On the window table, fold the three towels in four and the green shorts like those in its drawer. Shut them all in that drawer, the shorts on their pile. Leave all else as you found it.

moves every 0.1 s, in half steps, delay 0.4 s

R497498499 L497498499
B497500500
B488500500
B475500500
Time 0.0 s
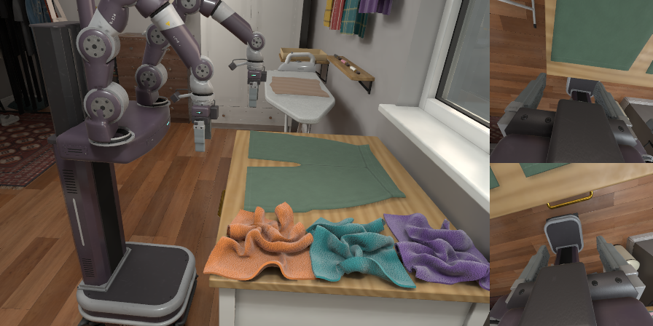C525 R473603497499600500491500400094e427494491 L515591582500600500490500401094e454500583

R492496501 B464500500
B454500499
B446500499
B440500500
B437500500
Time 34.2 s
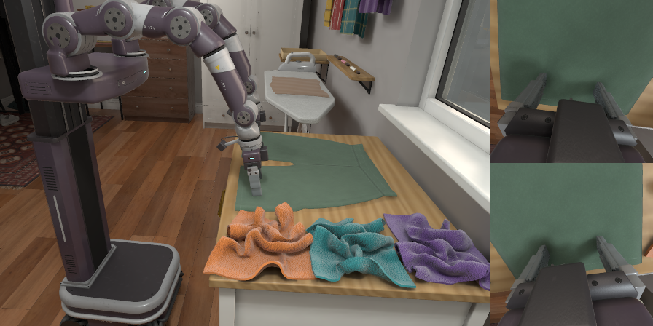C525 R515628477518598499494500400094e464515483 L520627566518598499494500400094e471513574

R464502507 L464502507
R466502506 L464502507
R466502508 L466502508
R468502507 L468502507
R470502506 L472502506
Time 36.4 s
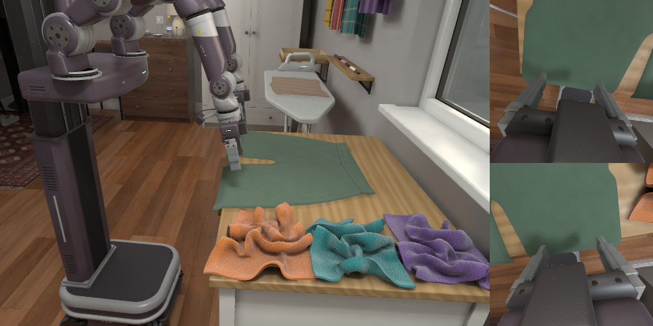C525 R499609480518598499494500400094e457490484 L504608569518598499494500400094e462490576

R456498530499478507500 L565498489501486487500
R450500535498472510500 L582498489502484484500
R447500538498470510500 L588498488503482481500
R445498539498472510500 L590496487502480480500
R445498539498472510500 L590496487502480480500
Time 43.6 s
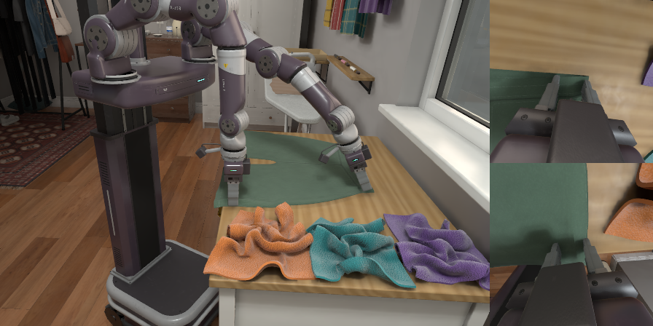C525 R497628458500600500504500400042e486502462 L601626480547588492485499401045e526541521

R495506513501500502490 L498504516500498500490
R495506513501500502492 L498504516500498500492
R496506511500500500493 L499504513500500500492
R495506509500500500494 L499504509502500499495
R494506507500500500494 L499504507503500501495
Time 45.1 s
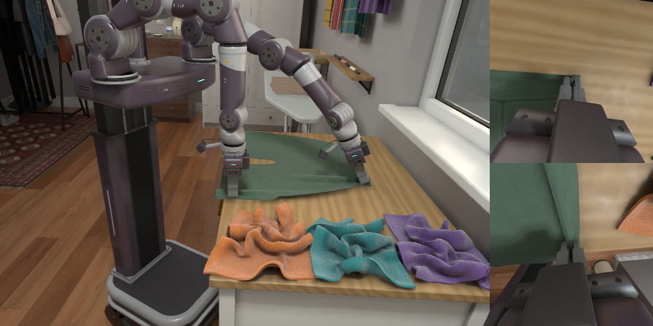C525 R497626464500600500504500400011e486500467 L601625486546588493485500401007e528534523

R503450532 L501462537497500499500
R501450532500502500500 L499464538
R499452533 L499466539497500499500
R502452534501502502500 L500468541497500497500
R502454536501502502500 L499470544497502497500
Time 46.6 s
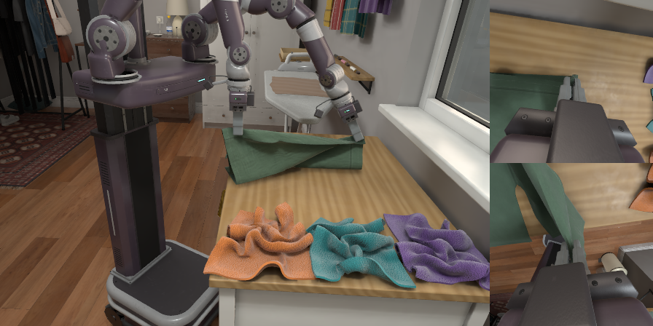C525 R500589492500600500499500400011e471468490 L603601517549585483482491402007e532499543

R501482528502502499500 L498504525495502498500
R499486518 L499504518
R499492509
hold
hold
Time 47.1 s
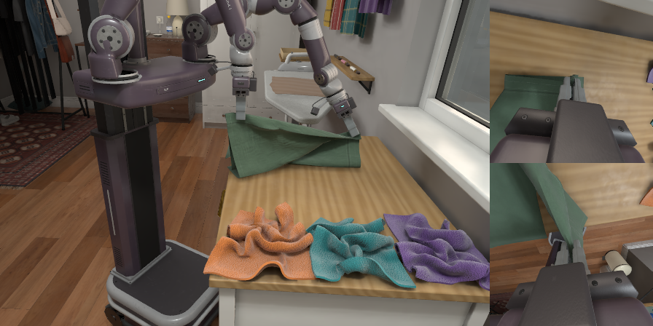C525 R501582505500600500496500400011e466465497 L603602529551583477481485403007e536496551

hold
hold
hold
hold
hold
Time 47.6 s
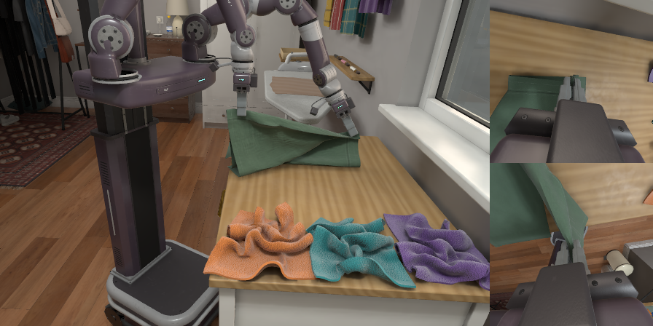C525 R502581508500600500496500400011e466464498 L604603531551582475480483403007e537497553

hold
hold
hold
hold
hold
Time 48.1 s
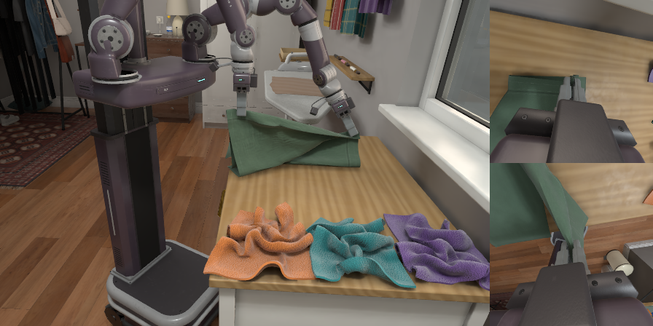C525 R502581508500600500496500400011e466464498 L604603531552582475480483403007e537497553

hold
R498498496 L499496498 B499501499
R499498494 L498496496 B498502498
R499498492 L498498496500498500500 B497504498
R499498492500498500500 L500498496 B496505497
R502498488 L502498495499498498500 B495507496
R502498484500498500500 L501498493 B493508495
R504498483 L503496492500498500500 B492509494
R503498481500498500500 L502496490500496500500 B492510493
R504498479500496500500 L502498490 B492511493
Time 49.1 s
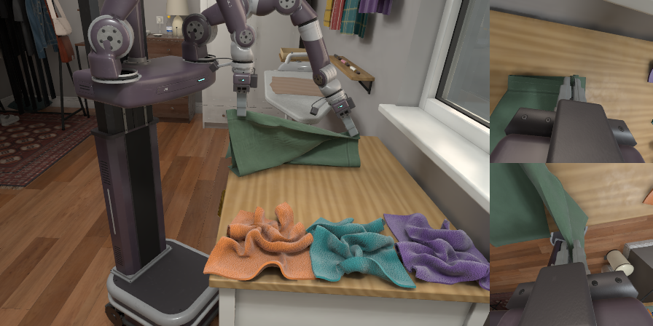C525 R502581507500600500496500400011e465464499 L604603531551582475480483403007e537497554

R506498478 L504498489502498499500 B491511493
R508498477497498499500 L504498489502496499500 B490511493
R505498476497496499500 L502496488 B490512492
R503498477500496500500 L502496490499496498500 B490513492
R506498478 L504498489 B490513492
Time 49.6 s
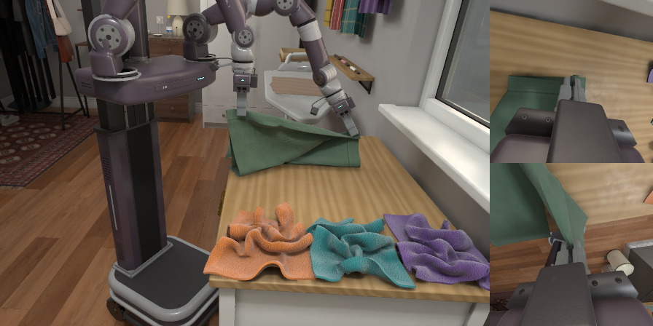C525 R502581508500600501496501400011e465464502 L604603531552582475480483403007e536498556

R506498478500498500500 L506498489500498500500 B490512492
R505498476499496498500 L504498489500496500500 B490511492
R505498476499496498500 L503496488 B491511492
R504498479 L503494488499498498500 B491511493
R504498483500498500500 L503498492500496500500 B492510494
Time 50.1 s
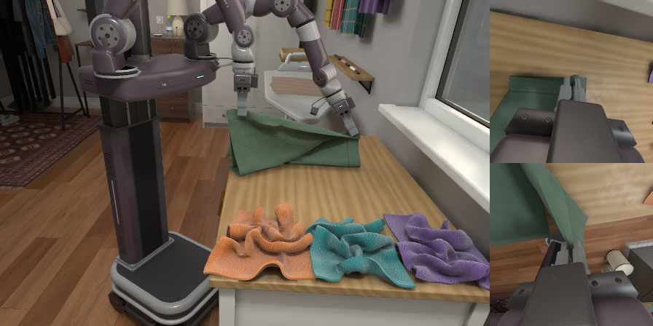C525 R502581508500600500496500400011e464465506 L604603532552582475480483403007e535499559

R503498486 L502498495 B493509494
R503498486500498500500 L501498493 B494508495
R501498487500498500500 L501498493 B494506496
R500498489 L500496496499498498500 B496505497
R499498492 L498496496 B497504497
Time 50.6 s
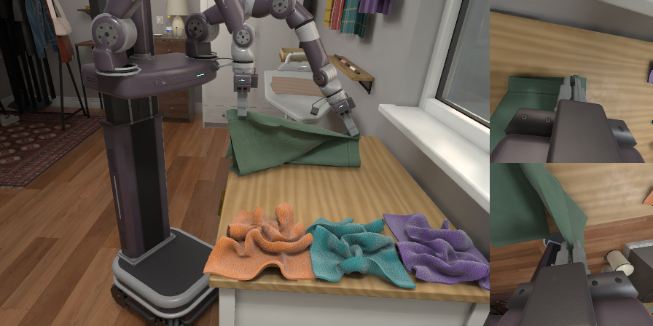C525 R502581508500600500496500400011e462466509 L604603532552582475481483403007e534501562

R498498494500498500500
B499501500
R497498499
hold
hold
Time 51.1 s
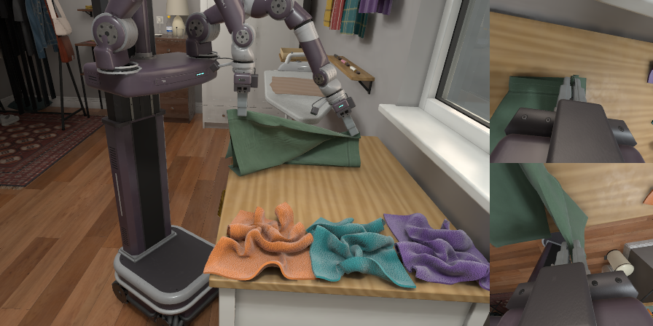C525 R502581508500600500495500400011e462466511 L604603532552582475480483403007e534502564

hold
L496498500
hold
hold
hold
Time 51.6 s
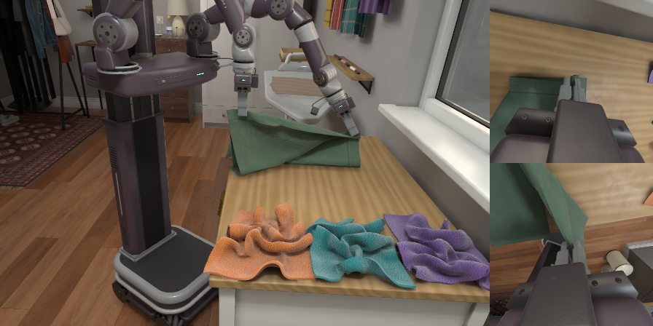C525 R503581508500600500496500400011e462466512 L604603532552582475480483403007e534502564

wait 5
R496496506 L500498504503500501500
R497496512 L502498510505498502500
R495494519 L504500515508498503500
R493492525500502500500 L505500517509496505500
R493490525 L504500520509496507500
R493492525 L501502517508498508500
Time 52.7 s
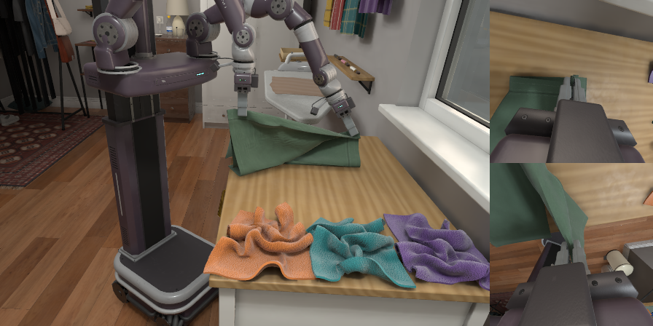C525 R503581509500600500496500400011e462466512 L604603532551582475480483403007e534502564

R493492525500502500500 L499502513507500510500
R493492525 L498500510505500511500
R493490525 L494500507504500509500
R493492520 L493500505503502507500
R495494513 L496498502502502506500
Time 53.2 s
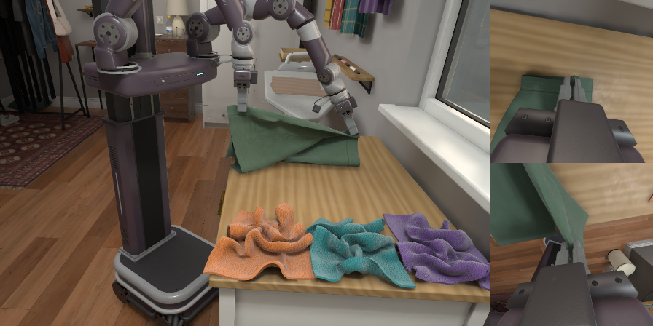C525 R502579515500600500495500400011e461465516 L605604537547587483484490402007e535502564

R495496509 L496498502
R496496506 L496498500501500502500
R496498502500502500500
hold
L498498501
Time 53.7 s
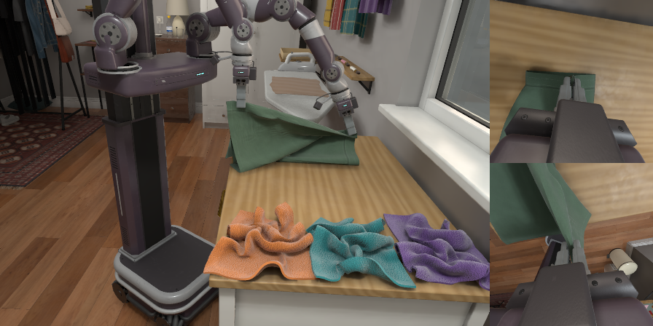C525 R501578520500600500494500400011e460464519 L604605539539591486483492402007e536503565

hold
hold
hold
R497496497 L499498498 B499501499
R498496496 B498502499
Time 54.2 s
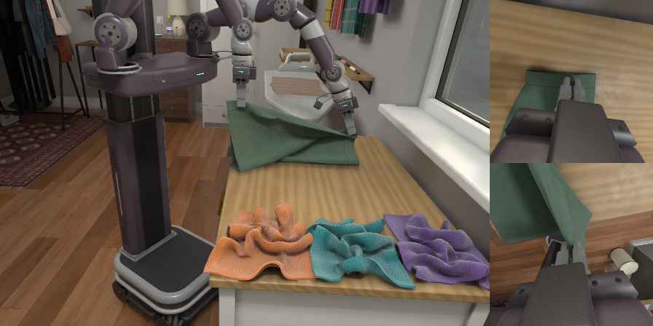C525 R501578521500600500494500400011e459464519 L604605539538591486484492402007e536503565

R498498494500498500500 L499496498 B498503498
R498498494 L499496498499498498500 B497504497
R501498491 L500498496 B496505497
R500498489500498500500 L500498496500498500500 B495506496
R499498487 L500496496 B495506495
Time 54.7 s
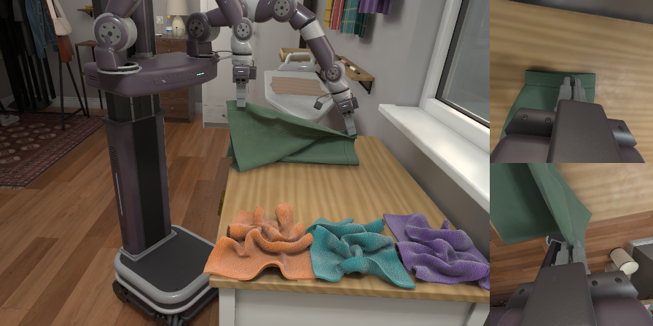C525 R501577521500600500493500400011e459464520 L604605538538591486483492402007e536503565

R501498487500498500500 L502496495500498500500 B494507495
R502498484 L501498493 B493508495
R502498484500498500500 L501498493499498498500 B493509494
R502496484 L501496493499496498500 B493510494
R501496482500496500500 L503498492 B492510493
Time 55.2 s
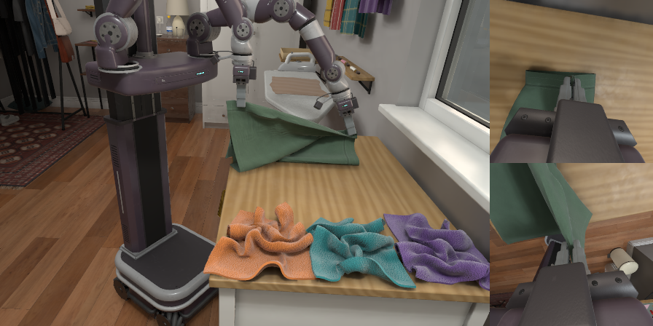C525 R501578521500600500494500400011e459464521 L604605539538591486483492402007e536503567

R503498481 L503498492502498499500 B491511493
R502498480499498498500 L501496493502496499500 B491511492
R502498480499496498500 L503496492 B491512492
R503498477500496500500 L502498490500496500500 B491512492
R505498476500496500500 L504498489500496500500 B490512492
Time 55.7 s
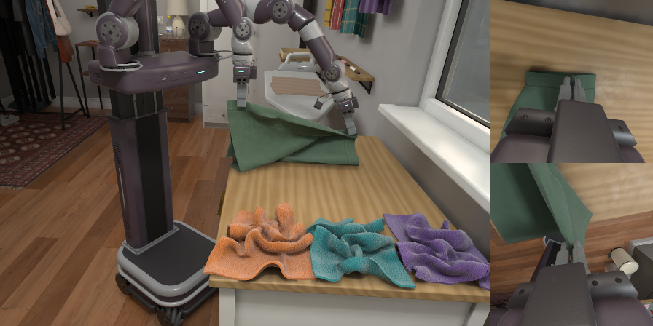C525 R502577521500600500494500400011e458465524 L604605539538591485484491402007e536505569

R503498477 L504498489499496498500 B490512491
R503498477498496501500 L502496490499496498500 B489513491
R503496477 L502496490 B489514491
R503496477500496500500 L503498492500496500500 B490513491
R506498478 L505498491 B490513491
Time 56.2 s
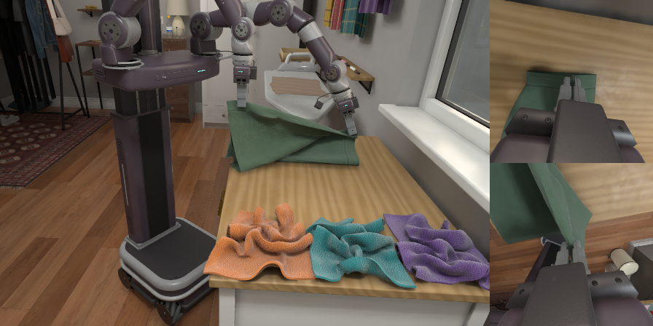C525 R502578521500600501494501400011e458466528 L604605539538592486484492402007e535507572

R505500476500496500500 L504498489502496499500 B489513491
R502498475 L504496489501496497500 B489513491
R501496478499496498500 L501496493499496498500 B490513491
R502496480 L502496490 B490513492
R504498479498496501500 L502498490500498500500 B490512492
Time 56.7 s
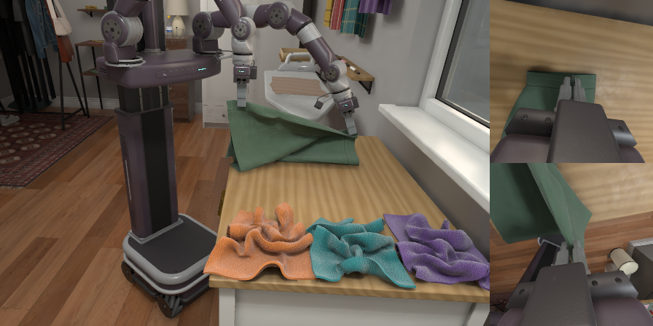C525 R502578522500600501494501400011e457467533 L604605539538592486484491402007e535510576

R504498479 L503500492500496500500 B491512492
R502498480500498500500 L502498490 B491511492
R502498480500498500500 L502496490501496497500 B491511492
R500498480500496500500 L501498493 B492510493
R502496484 L502496495499498498500 B493510494
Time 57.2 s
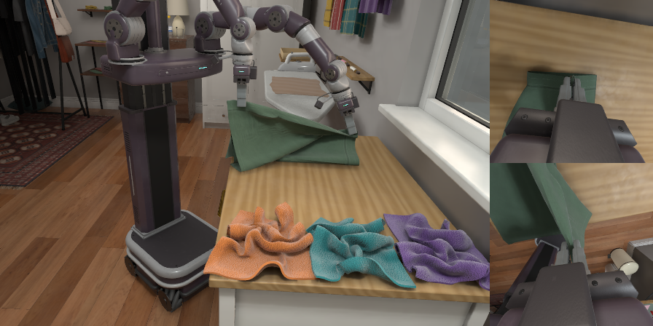C525 R502578522500600500494500400011e457469537 L604605540538591486483491402007e535513580

R503496486499498498500 L502498495500498500500 B493509494
R503498486 L502498495500498500500 B493508494
R501498487500498500500 L500498496500498500500 B494507495
R499498487 L500496496499498498500 B495507496
R500498489500498500500 L500498496 B495506496
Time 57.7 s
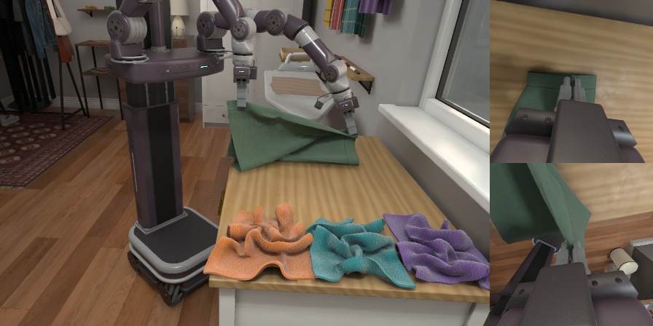C525 R502578522500600501494501400011e456471541 L604605539538591486484492402007e535516583

R499498492 L501498497502498499500 B496505496
R497496493 L499498498 B497504497
R498496494 B497503498
R498498496498498501500 L499498498499500498500 B498502499
hold
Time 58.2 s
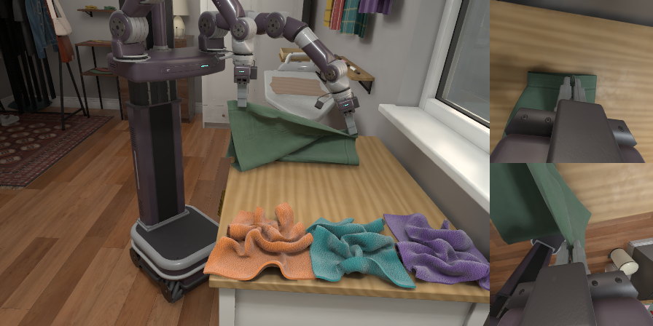C525 R502578522500600501494501400011e456472544 L604605540538591485484491402007e535518586

hold
hold
R496498500
hold
hold
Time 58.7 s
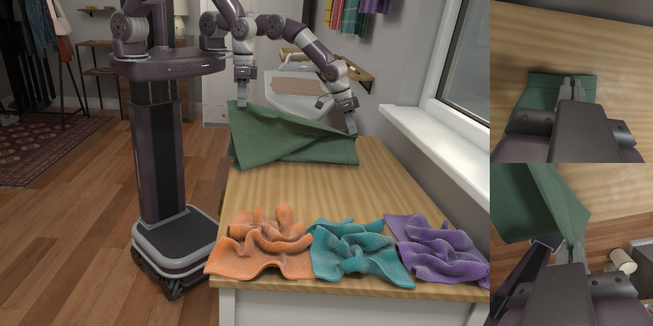C525 R502578522500600500494500400011e456472545 L605605540538591486484492402007e535519586

R496498502 L496496502
hold
hold
hold
R497498514 L497500503498500501500
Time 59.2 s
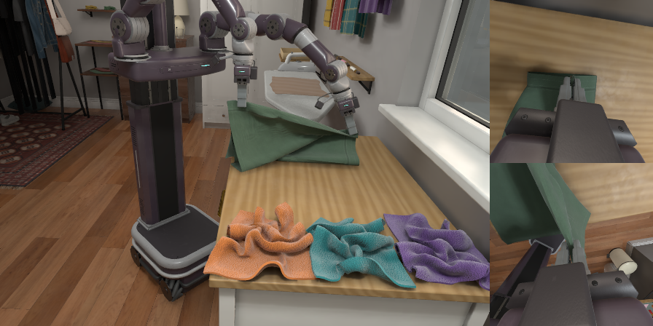C525 R502578522500600500494500400011e456472545 L605605540538591486484492402007e535519586

R495500528 L498502505496500500500
R494502542500502500500 L498504510496500500500
R492502553 L497504512496498500500
R494502557502502499500 L497506512493498499500
R493506555502502499500 L496506511493498499500
R495510554499502498500 L498506510494500501500
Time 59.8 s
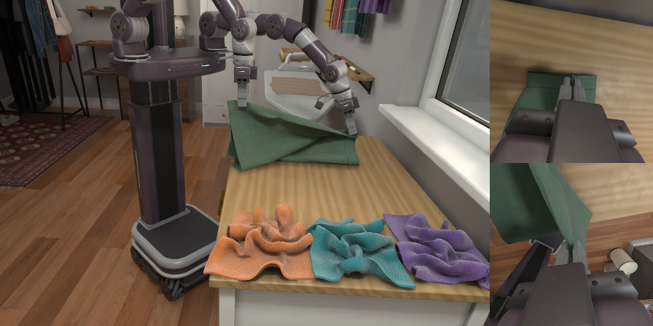C525 R502578524500600500494500400011e456472546 L604606540538591485484490402007e535519587

R495512554499502498500 L498506510494500501500
R496518552499502498500 L498506510494498501500
R497522549497502499500 L498506510494498501500
R497524549497504499500 L498508510494500501500
R497524549 L497508508494500501500
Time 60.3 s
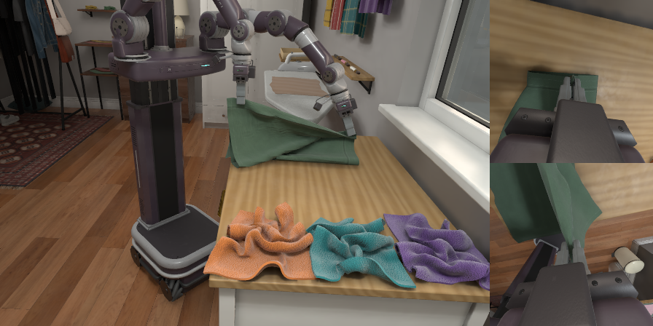C525 R501580539500600499492499400011e457470554 L604608542538590480485484402007e536516589

R496524547499502498500 L497506508494500501500
R496526547497502497500 L497504508494498501500
R497528545496502495500 L496506511494498501500
R498530542496502495500 L498508510494500501500
R498534540495502498500 L498508510494500502500
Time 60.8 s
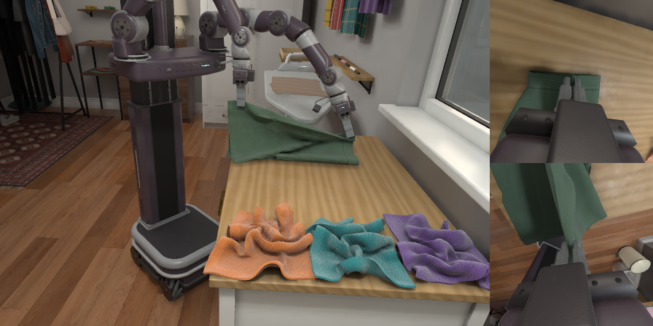C525 R501587552501600497490497401011e460472562 L604611545537589475486478403007e538516591

R499536538494502496500 L497508508494498502500
R499536538494502496500 L498510510494498502500
R499536538494502496500 L498510510494500501500
R498538536494502496500 L498510510494500501500
R498538536496502495500 L498510512494500501500
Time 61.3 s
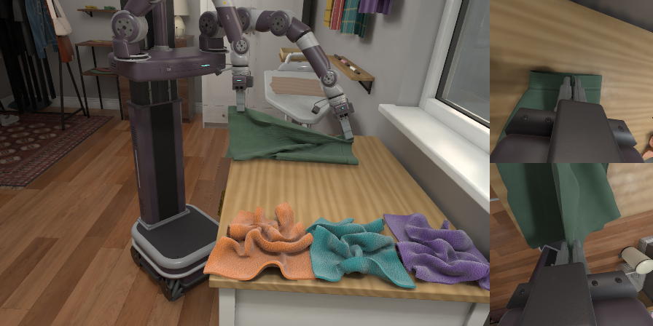C525 R502595564503600492488492401011e464477570 L604613547536588470487473405007e539517594

R500540535496502495500 L498512512494500502500
R498542531 L498512510496498502500
R497542529 L498512510496500502500
R497544528 L497514508
R498540525 L497512508
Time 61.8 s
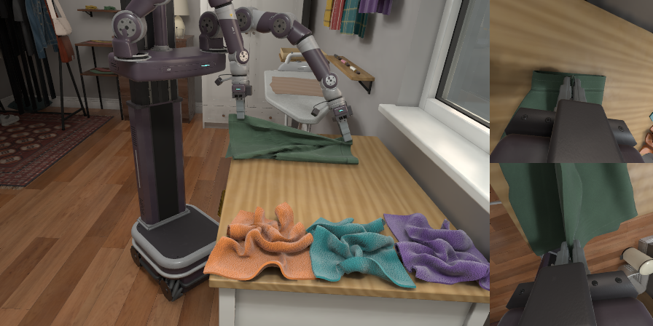C525 R502606574506599486485487402011e468486579 L605617550535587465488467406007e541519596

R498534520 L497510508
R498524516 L496508506
R498516512 L497504503
R496508506
hold
